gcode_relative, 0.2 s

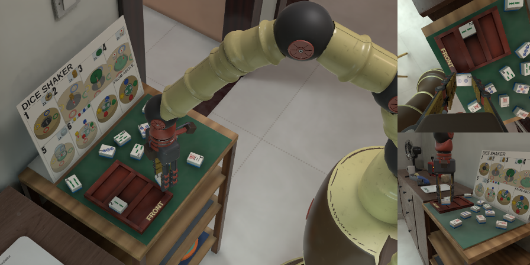R 595 134 87, 0 -1 -100, 86 -52 0, 41. Camera 196 887 1396, 23 -56 -79, -90 -42 4

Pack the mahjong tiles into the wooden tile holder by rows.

G91 G1 X9.5 Y45.2 Z-0.6 A-0.3 B-0.2 C9.2 S35.3
